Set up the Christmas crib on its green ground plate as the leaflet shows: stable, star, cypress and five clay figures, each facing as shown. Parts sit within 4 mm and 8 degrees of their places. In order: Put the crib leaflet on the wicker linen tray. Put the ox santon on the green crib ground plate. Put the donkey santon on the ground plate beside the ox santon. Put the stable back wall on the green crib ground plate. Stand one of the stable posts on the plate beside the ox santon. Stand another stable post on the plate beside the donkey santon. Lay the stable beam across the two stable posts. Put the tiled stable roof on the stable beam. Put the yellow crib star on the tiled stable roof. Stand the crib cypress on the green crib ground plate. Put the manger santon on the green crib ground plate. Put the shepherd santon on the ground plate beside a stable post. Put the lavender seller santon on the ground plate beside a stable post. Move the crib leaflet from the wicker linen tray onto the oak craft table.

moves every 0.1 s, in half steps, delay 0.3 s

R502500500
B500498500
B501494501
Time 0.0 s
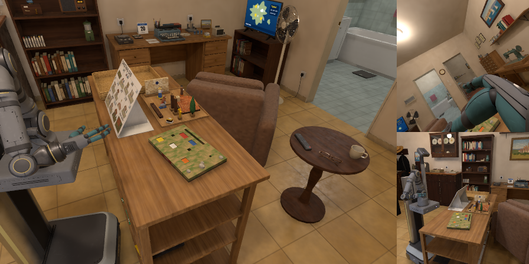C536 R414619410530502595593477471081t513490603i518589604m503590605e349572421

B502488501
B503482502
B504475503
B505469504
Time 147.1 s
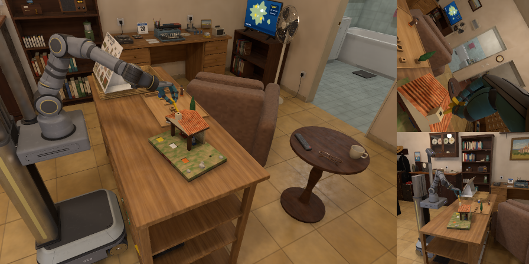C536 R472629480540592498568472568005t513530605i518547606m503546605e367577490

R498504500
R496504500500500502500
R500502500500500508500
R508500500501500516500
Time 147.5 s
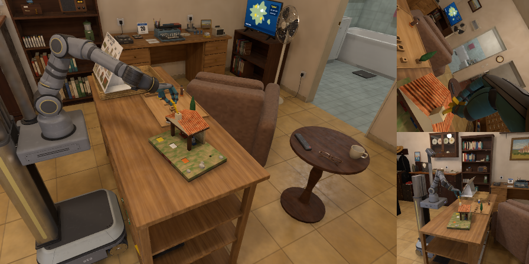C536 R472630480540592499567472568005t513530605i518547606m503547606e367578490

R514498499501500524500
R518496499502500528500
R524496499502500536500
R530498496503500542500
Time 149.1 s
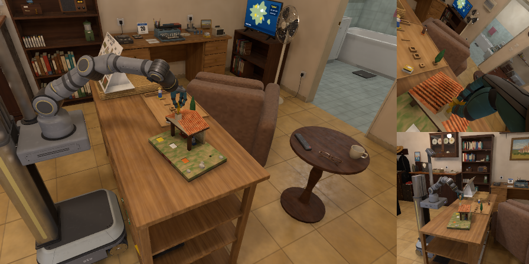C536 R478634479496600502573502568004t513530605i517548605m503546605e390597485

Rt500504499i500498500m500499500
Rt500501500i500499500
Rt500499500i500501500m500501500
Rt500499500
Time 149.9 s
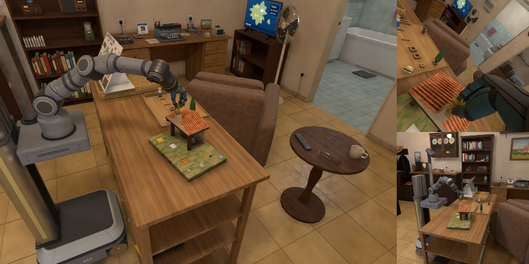C536 R478634479496600502573502568007t513529605i517549605m503547605e390597485

Rm500504500
Rt500500499
hold
hold
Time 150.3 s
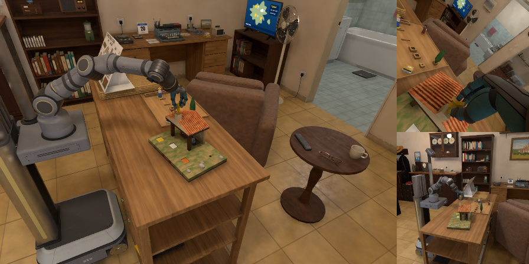C536 R478634479496600502573502568016t513525605i517553605m503552605e390597485

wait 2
R498484500
R494466504
R491448521498498498500
R491444543496496494500t500497500i500503500m500503500
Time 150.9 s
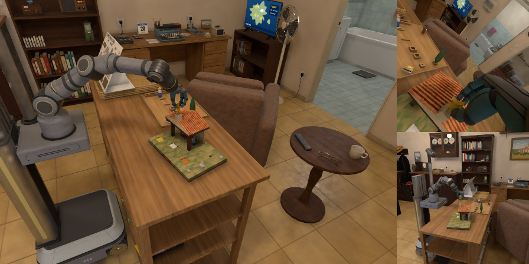C536 R478634479496600502573502568017t513525604i517554605m503554605e390597485

R501458580496492492500t500491500i500509500m500509500
R511482612493490490500t500486500i500513500m500513500
R520504631493490488500
R521514639493490488500
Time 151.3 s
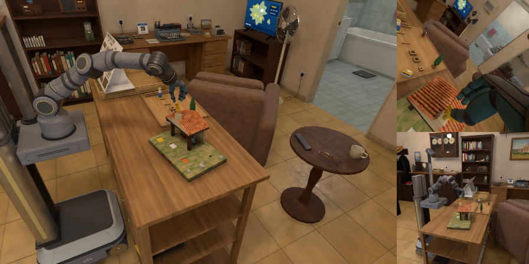C536 R477627483498600500572501569020t513523604i517556605m503556605e389595486

R516520631493490488500
R512520622493490490500t500499500
R506520600494492492500
R505516580496494492500
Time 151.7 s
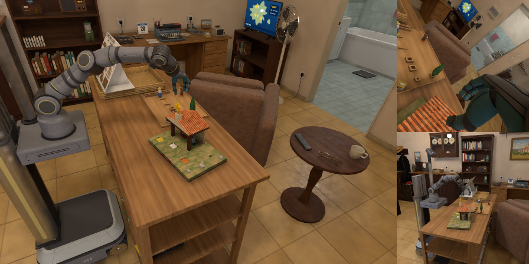C536 R480627503504600496568500573044t513511604i517567605m503567606e387595494

R503512550
R502506526
hold
R500500502500498500500
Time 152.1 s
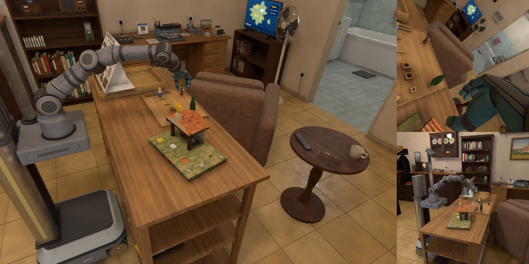C536 R482630519508599493565500576045t513510604i517568605m503568606e386597501

hold
hold
hold
B501500500
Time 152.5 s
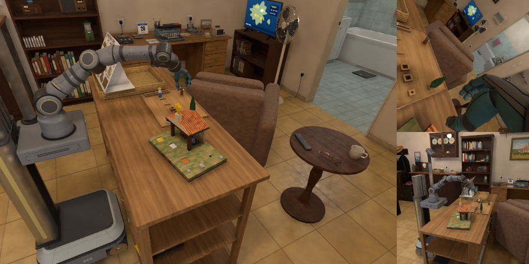C536 R482630521509599493565499576045t513510604i517568605m503568606e386597503

B506500500
B513499501
B515499501
hold
hold
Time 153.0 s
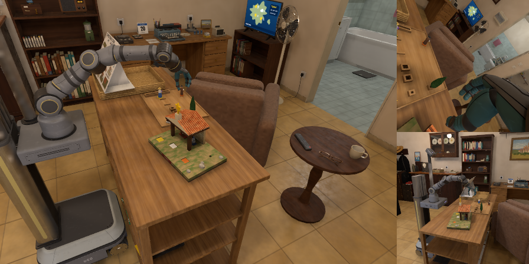C536 R482630521509599493564499577045t513510604i517568605m503568606e387597503

hold
hold
hold
R499506516
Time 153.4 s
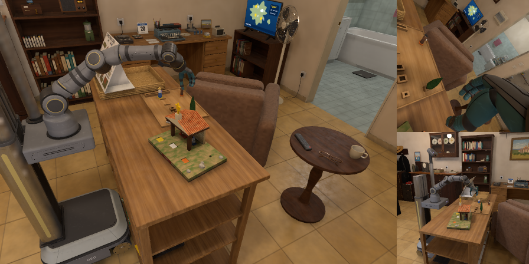C536 R486630523509599493564500577045t513510604i517568605m503568606e391597504

R496510534
R494518564498498498500
R492524591496496496500
R489536613493492490500
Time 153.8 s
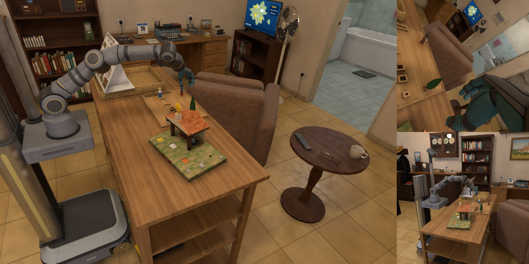C536 R486630523509599493564499577045t513510604i517568605m503568606e390597505

R490548623491488487500
R499572610489486485500
R509592588489486485500
R519600555491488489500
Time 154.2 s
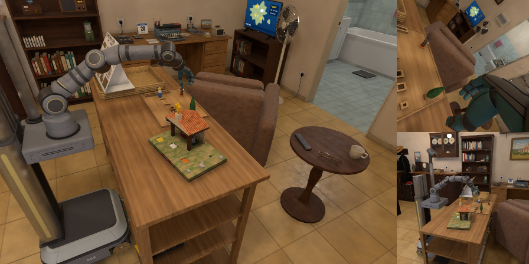C536 R485634536511599491563500578045t513510604i517568605m503568606e389599510

R524596529494492492500
R527576512
R528554504
R522530503
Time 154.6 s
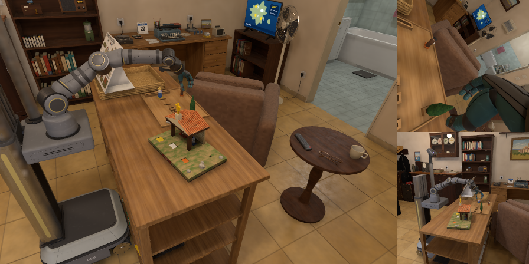C536 R486647551519597487557500582045t513510604i517568605m503568606e388605517

hold
hold
hold
hold
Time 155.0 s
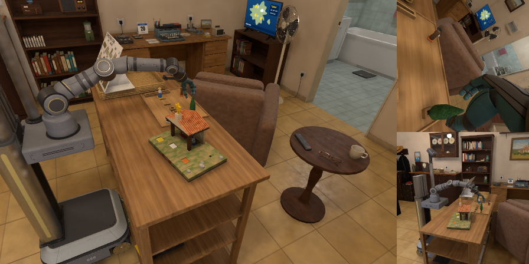C536 R490657552521597485555501583045t513510604i517568605m503568606e392612517

hold
R504512496
R506524494502500498500
R509538491
R511544491
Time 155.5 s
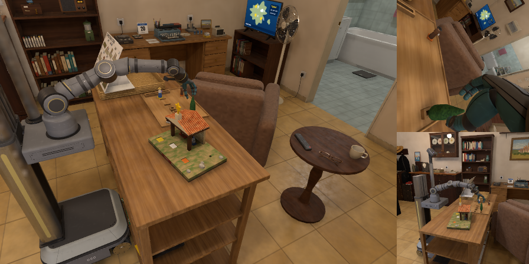C536 R491658552521597485555500583045t513510604i517568605m503568606e393613517

R512546493
R510542493
R508536494
R508530494
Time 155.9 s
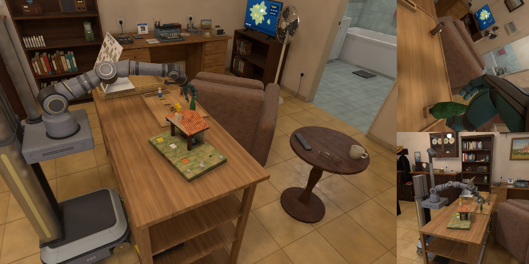C536 R492663551522597486555499583045t513510604i517568605m503568606e394614517

R506522496
R504516498
R502508498
hold
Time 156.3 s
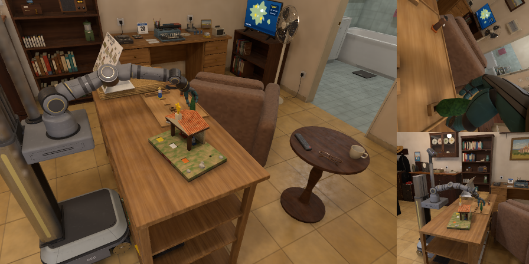C536 R494669551522597486555499583045t513510604i517568605m503568606e395617516

hold
Rt500504500i500497500m500497500
Rt500506500i500495500m500495500
Ri500495500m500495500
Rt500504500i500495500m500494500
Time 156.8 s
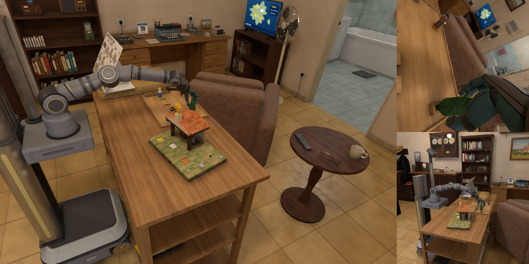C536 R494671550522597486555499583045t513510604i517568605m503568606e396619516

Rt500504500i500495500m500494500
Ri500495500m500494500
Rt500504500i500495500m500494500
Rt500504500i500495500m500494500
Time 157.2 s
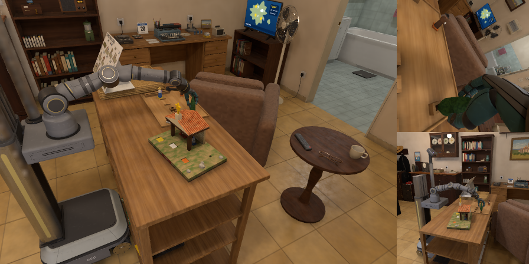C536 R494671550522597486555499583034t513516604i517562605m503562606e396619516

Rt499500500i500499500m500499500
Rt500505499i500497499m501499499
Rt500506499
Rt500508499i500496499m500497499
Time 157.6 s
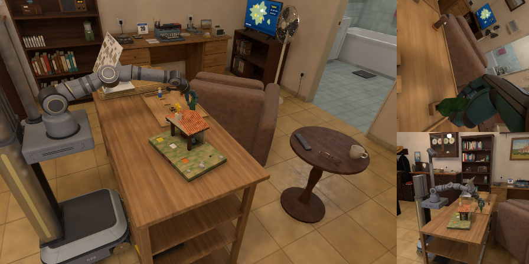C536 R494671550522597486555499583026t513518605i517557606m503556606e396619516

Rt500507499
hold
Rt501506499
hold
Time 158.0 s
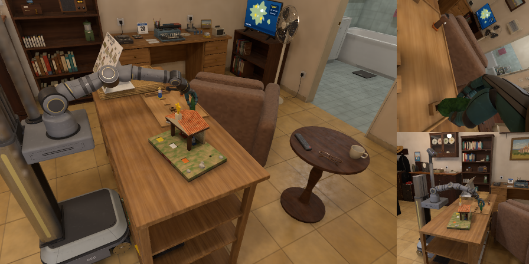C536 R494671550522597486555499583026t513518604i518557605m504556606e396619516

hold
R500486500
R500474500
R498464498
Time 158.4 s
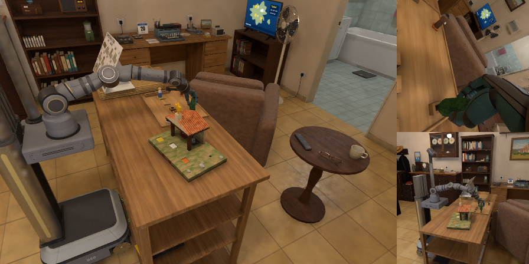C536 R494671550522597486555499583025t513518605i518557605m503556606e396619516

R496460496
R489450491502498500500
R483438485504496500500
R483416477506496498500
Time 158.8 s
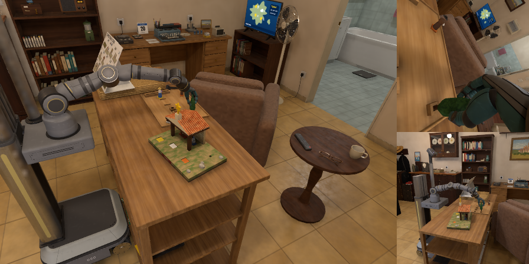C536 R494668550522597486555499583025t513518605i518557605m503556606e396618516

R486398469508494498500
R490382461510494497500
R491374452512492497500
R490370442514492495500
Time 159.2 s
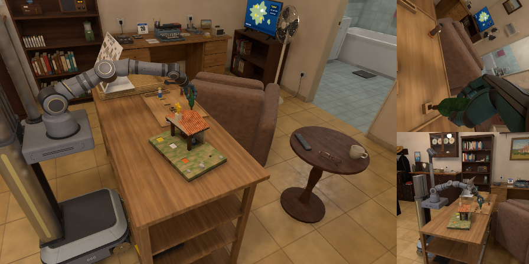C536 R492659549523597488554498584025t513518605i518557605m503556606e393611516

R490374436514492495500
R490388433514492497500
R490406431512492497500
R494434432510494497500
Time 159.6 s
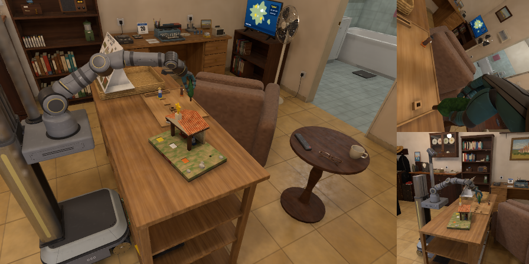C536 R491640542525597495551492586025t513518605i518557605m503555606e391602511

R498456438508496498500
R501476456
R503490476504498500500
R501496490
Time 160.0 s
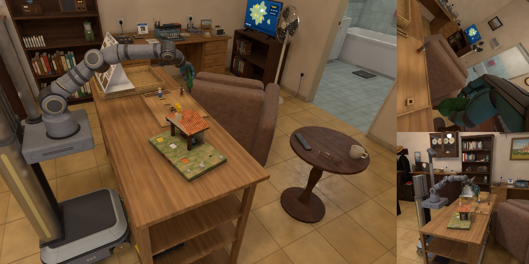C536 R489624532527596502547485587025t513518605i518557605m503555606e390596504

hold
hold
B500499500
B499493500
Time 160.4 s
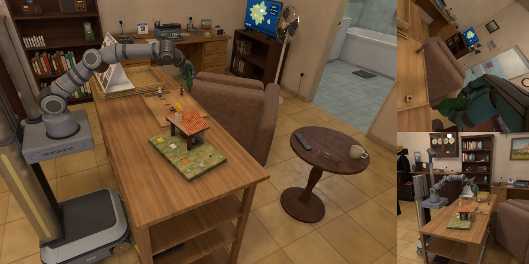C536 R489621527528596505546482587025t513518605i518557605m503555606e390595501

B499482500
B498468500
B497456500
B496447500
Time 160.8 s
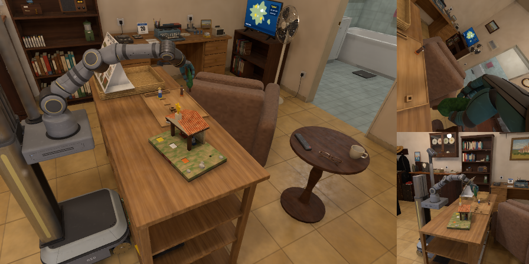C536 R489621526528596505546482587025t513518605i518557605m503555606e391595500

B495441499
B495438499
B495437500
B495440500
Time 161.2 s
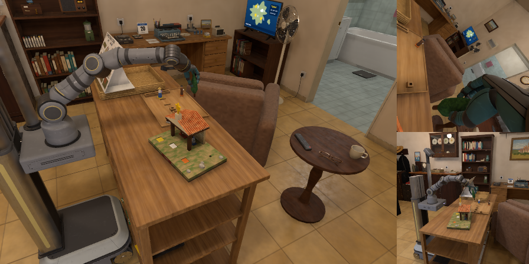C536 R496621509528596505546482587025t513518605i518557605m503555606e397595484

B496446500
B497455500
B497466500
B498479500
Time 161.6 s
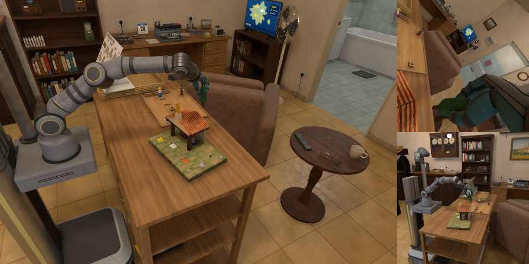C536 R506621484528596506546482587025t513518605i518557605m503555606e407595459

B499491500
hold
Rt499506499
hold
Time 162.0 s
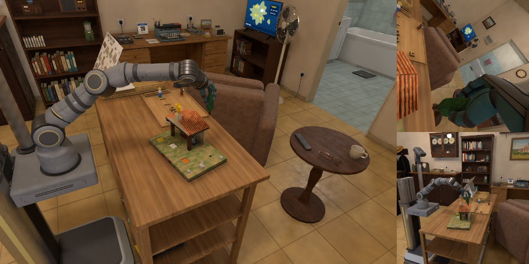C536 R512621469528596506546482587025t513518605i518557605m503555606e413595445

hold
R503506486
R506514474502498500500
R511530455504498500500
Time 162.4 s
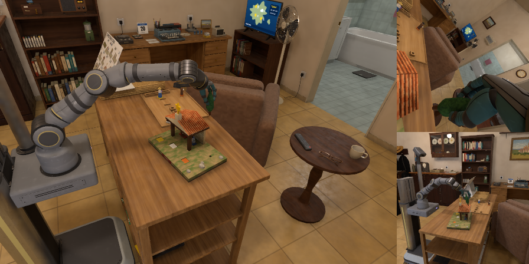C536 R512621470528596505546482587025t513518605i518557605m503556606e413595444

R515548445508496500500
R514574441510494497500
R510594441512494497500
R507610443514492497500
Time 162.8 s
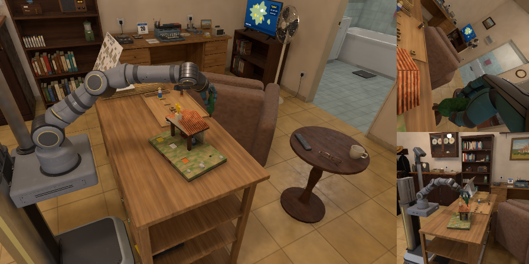C536 R513623467528596506545481587025t513518605i518557605m503556606e414596443

R503618448514492499500
R501618454512494499500
R500614460512494499500
R500602470510494499500
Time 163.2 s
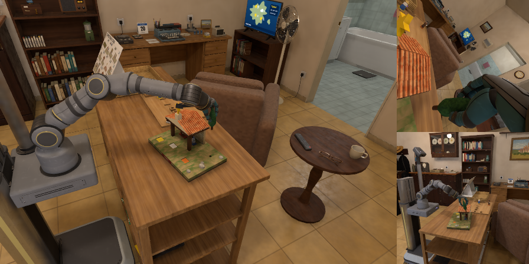C536 R515636458529595513542475587025t513518605i518557605m503556606e416597440

R501588480508496500500
R499570488506496500500
R500552494t501506499
hold
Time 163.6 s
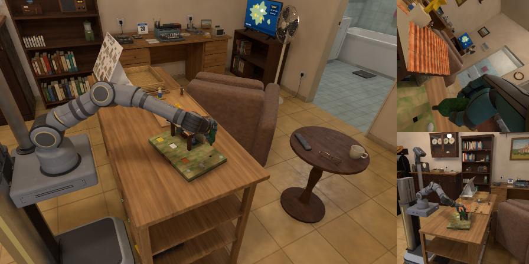C536 R515655451528594521539469587025t513518605i518557605m503556606e420602436

R500514498
hold
hold
R500500500
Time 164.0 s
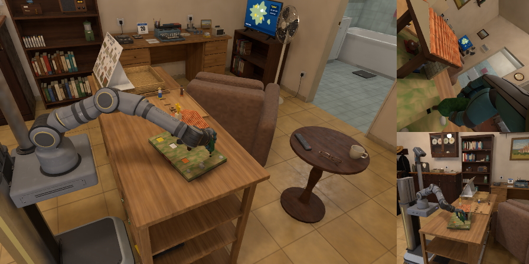C536 R515664450528593523537467587025t513518605i518557605m503556606e423606435

hold
R500500500
R500506500
R502512500500498502500
R502514500
R502512500
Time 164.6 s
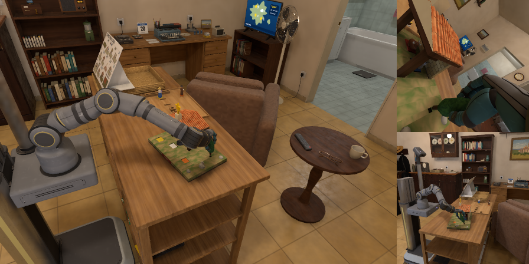C536 R515665450528593524537467587025t513518605i518557605m503556606e423607435

R500506500500500500500
hold
R500502496
R500502496498500500500
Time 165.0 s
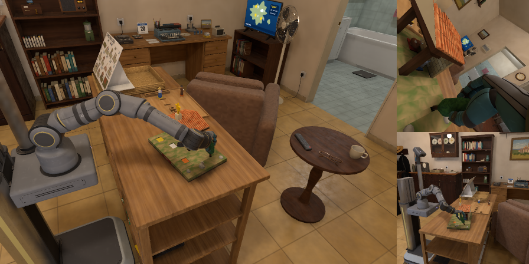C536 R515667450527593524537467587025t513518605i518557605m503556606e424608434

R500500504486500503500
R501498518472500504500
R504496530462500504500
R504496534458500505500
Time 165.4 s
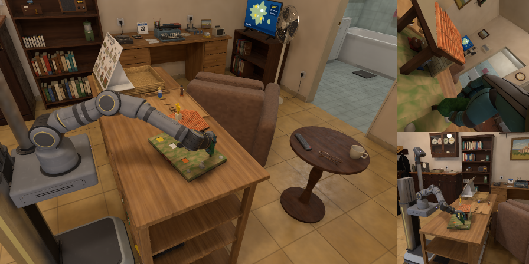C536 R515668450527593523537468587025t513518605i518557605m503556606e424608434

R504498536456500505500
R504500536458500505500
R504506528468502502500
R503510518
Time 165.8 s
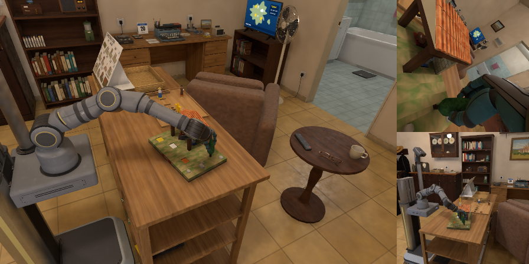C536 R516667453525597505537486592025t513518605i518557605m503555606e422608439

R500514508492500500500
R500516504
hold
hold
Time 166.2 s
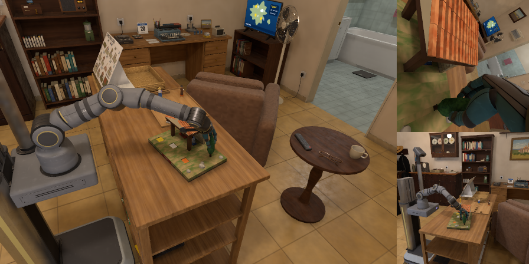C536 R516668457523597489538502593025t513518605i518557605m503555606e421609445

R500502500
hold
hold
Rt500503500i500498500m500499500
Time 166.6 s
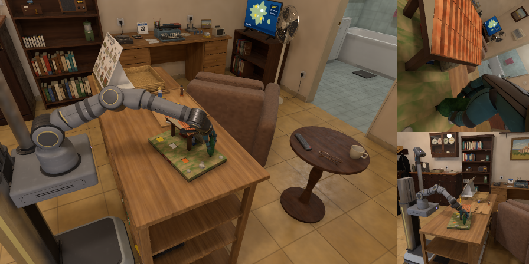C536 R516670457523597488537502593025t513518605i518557605m503555606e422611446

Rt501500500i500500501m500499500
Rt500499500i500501500m500501500
Rt500498500i500502500m500502500
Rt500498500i500503499m500503500
Rt500497500i500503500m500503500
Rt500494500i500507500m500509500
Rt500497500
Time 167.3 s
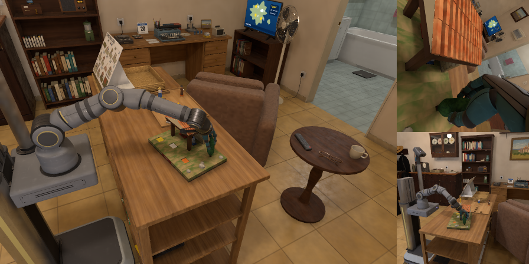C536 R516670457523597488537502593029t513516605i518558606m503557606e422611446

hold
hold
hold
hold
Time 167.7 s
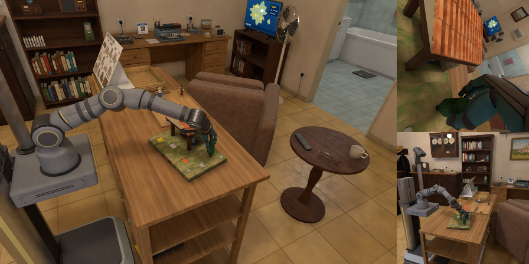C536 R516670457523597488537502593041t513512605i518565606m503565606e422611446

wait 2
R500484500
R498464500500500498500
R494438504502500496500
R487418511502502494500t500502500i500499500m501498500
R479398523503502492500i500498500
R470384534505502490500
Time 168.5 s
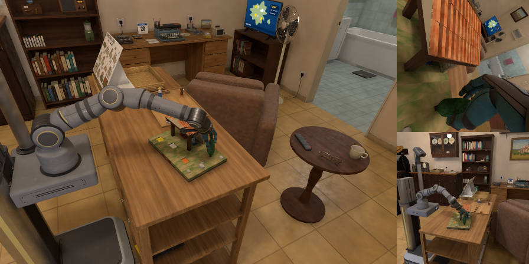C536 R516669457523597488537502593041t513512605i518566606m503566606e421610446

R463376542505502488500
R457376547505502486500t499501500
R451378553505502484500
R447384557505502484500
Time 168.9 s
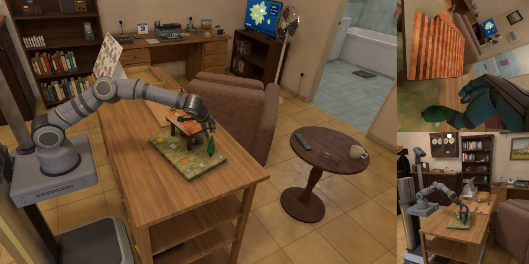C536 R514654460527596490538499592038t513514605i518564606m504565606e416601448

R442392566505502484500
R438404570505502484500
R434426574505502486500
R436450572505502486500
